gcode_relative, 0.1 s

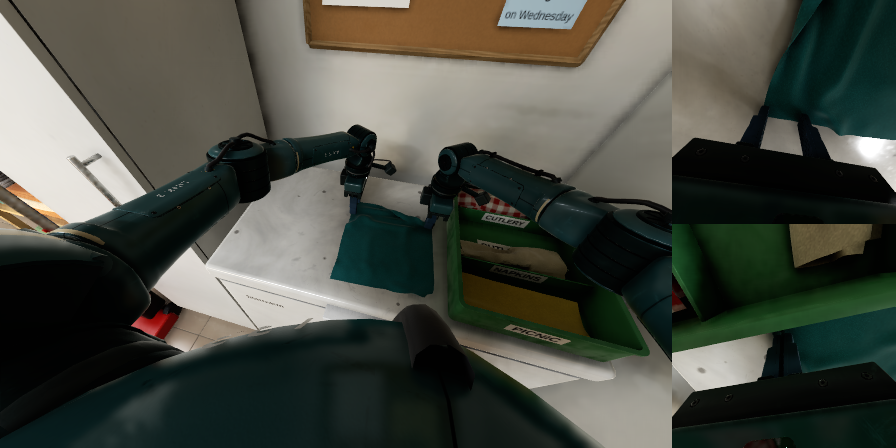R 595 -92 18, 1 -1 -100, -100 -2 -1, 2. L 607 126 13, -1 0 -100, -100 -3 1, 42. Base. Camera 103 24 510, 62 20 -75, 31 -95 0

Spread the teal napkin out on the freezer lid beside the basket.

T1 G91 G1 X0.0 Y0.0 Z0.0 A0.0 B0.0 C0.0 S5.2
T2 G91 G1 X0.9 Y0.0 Z-0.1 A0.0 B0.0 C0.0 S41.7
